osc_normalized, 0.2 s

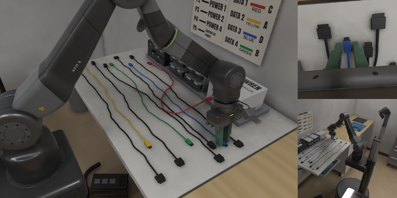R 598 -228 15, 1 -17 -98, -100 -3 0, 22. Base. Camera 114 -567 575, 41 69 -59, 86 -51 1

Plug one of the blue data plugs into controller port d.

[0.000, 0.000, 0.000, 0.000, 0.000, 0.000, 1.00, 0.000, 0.000, 0.000]
